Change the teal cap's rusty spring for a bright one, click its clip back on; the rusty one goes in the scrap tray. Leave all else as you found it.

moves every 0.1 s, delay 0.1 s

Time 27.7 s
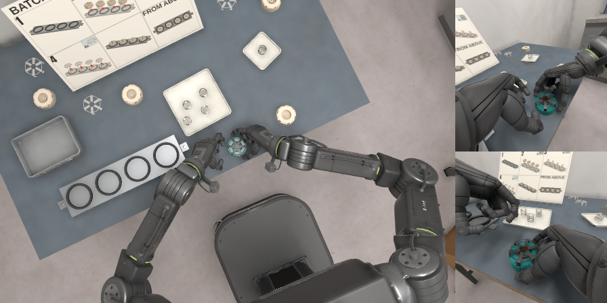C587 R511785270442577472456500590043t512502605i513577605m506537562r491534554l482533550e621755243 L500772264553585495491500400021t513484590i514438591m505463562r492466556l482467550e440747177

R497491499500497500500r500500501
hold
hold
hold
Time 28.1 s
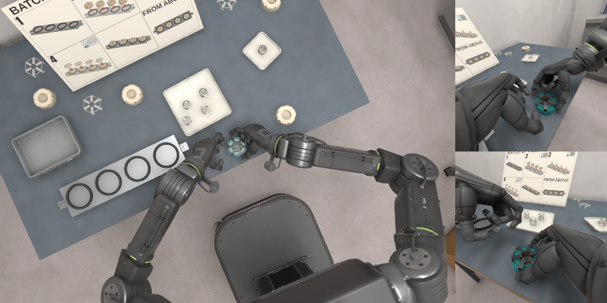C587 R510782270443577470453500588043t512502605i513577605m506537562r492534555l482533550e620753246 L500772264553585495491500400022t513485590i514437591m505463562r492466556l482467550e440747177

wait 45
Rt500499500
R499499498500499501500t500505500i500494500
R498499497500498501500t500511500i500490500
Rt500503500i500497500
Rt500499500i500499500
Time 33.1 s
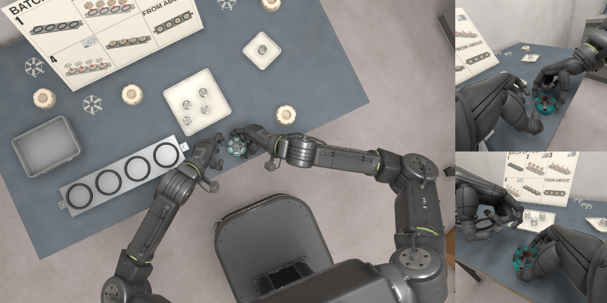C587 R510782269443576469452500588035t512507605i512571605m506537562r492534556l482533550e620753246 L500772264553585495491500400022t513485590i514437591m505463562r492466556l482467550e440747177

R500499499500499500500t500501500i500496500
Rt501507500i501491500m500500498r500500498l501500498
Rt501512499i501488499m500500497
Rr500500497
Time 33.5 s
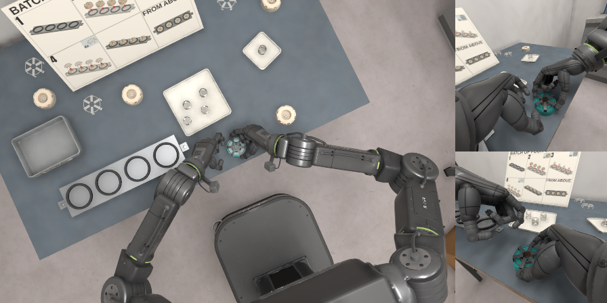C587 R510782269444576469451500587034t513506605i513569606m506537561r492534555l482533549e620753246 L500772264553585495491500400022t513485590i514437591m505463562r492466556l482467550e440747177

Rt500513499i501487498m500500497l501500498
Rr500500498
R500498499m500500497r500500498l500500498
R500495499i501488499r500500498l500500498
R501490499
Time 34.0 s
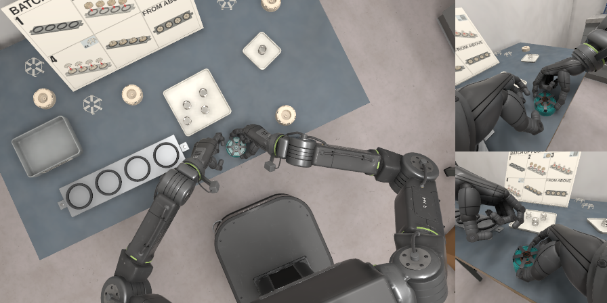C587 R510782269444576469451500587033t512507605i513568605m506537557r492534552l483533547e620753246 L500772264553585495491500400022t513485590i514437591m505463562r492466556l482467550e440747177

R502484500t501513499m500500498r500500498l500500498
R505479502
R516478508
R528480515m500501498r500501498l500501499
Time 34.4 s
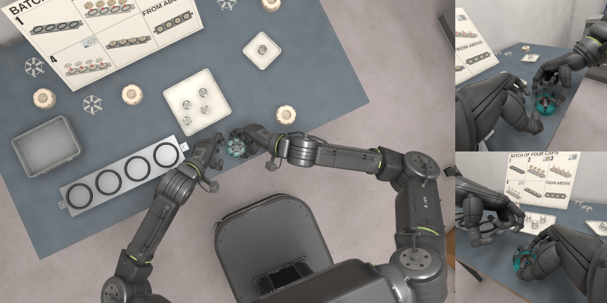C587 R510778269444576469451500587033t512507604i513569605m506537555r492534549l482533545e620752247 L500772264553585495491500400022t513485590i514437591m505463562r492466556l482467550e440747177

R540484522
R547487526
R549489527
R547490526
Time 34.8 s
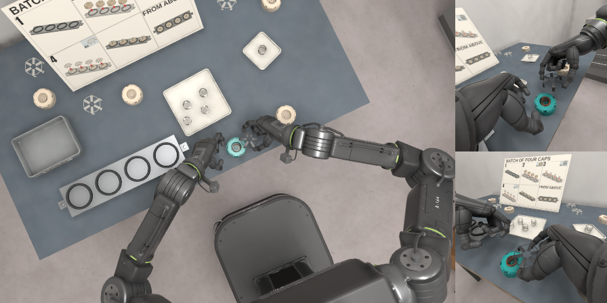C587 R520773275444576469451500587034t512507604i513569605m506538553r492535548l482534544e629745249 L500772264553585495491500400022t513485590i514437591m505463562r492466556l482467550e440747176

R534492519
hold
hold
hold
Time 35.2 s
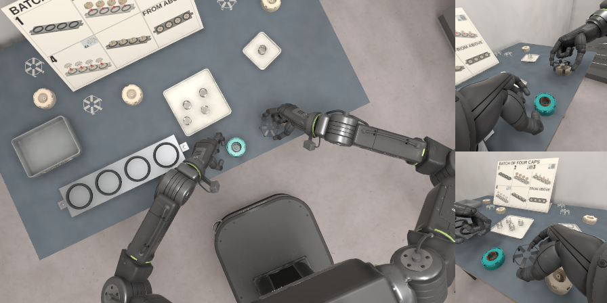C587 R532770282443576469451500587034t512507604i513569605m506538553r492535548l482534543e639736248 L500772264553585495491500400022t513485590i514437591m505463562r492466556l482467550e440747176

hold
hold
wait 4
L515511506501497502500t500498500i500501500
R500500498 L528522512501494503500t501493499i501506499m500500499r500500498l500500499
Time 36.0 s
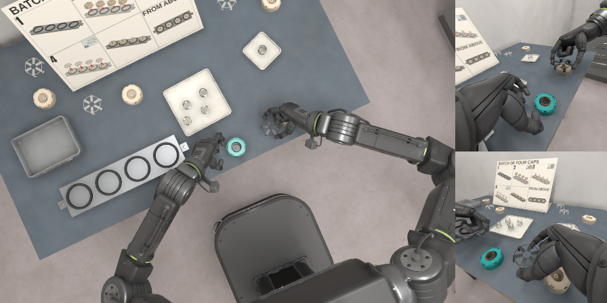C587 R533770282444576469451500587034t512507604i513569605m506538553r492535548l482534543e639736248 L500772264553585495492500400022t513485590i514437591m505463562r492466556l482467550e440747177

L532529514501493503500t500498500i500502500m500501500r499500500l500501500
R500500499 L526529511500494503500t501493498i501507498m500500498r500500498l500500499
L516524506t500502501i499498501m500500501r500500501l500500501
L508519502
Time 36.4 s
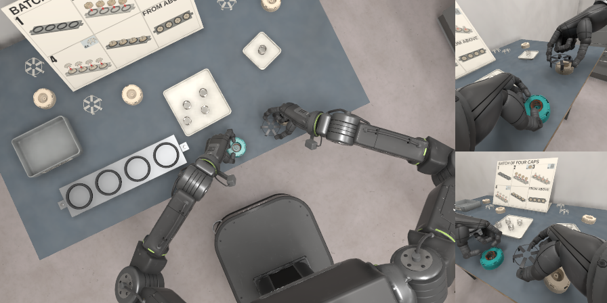C587 R533770282444576469451500587034t512507604i513569605m506538553r492535548l482534543e639736248 L508780268550586499498500400013t514479589i514443590m505464561r492466554l482467549e447752180

L503511500t500504501i499496501
hold
hold
Li500498501
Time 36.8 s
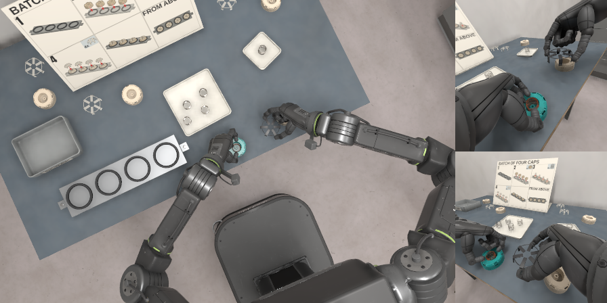C587 R533770282444576469451500587034t512507604i513569605m506538553r492535548l482534543e639736248 L510784269550587499499500400017t514482590i514440591m505463563r492466556l482467550e450754181

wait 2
Lt499502501
Lt500495501i500505501
L500503499t500490501i501510501
Lt500499500i500501500
L500503499t499497499i500502499m500500497r500500498l501500498
hold
